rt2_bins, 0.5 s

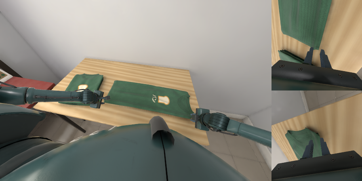R 422 -297 58, 48 1 -88, -88 0 -48, 24. L 423 333 54, 47 3 -88, -88 0 -47, 24. Base. Head 12 50. Camera 105 16 623, 63 13 -77, 21 -98 0

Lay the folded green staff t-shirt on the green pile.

0 122 128 160 127 140 128 142 122 127 160 127 140 128 141 128 128 128 128 128
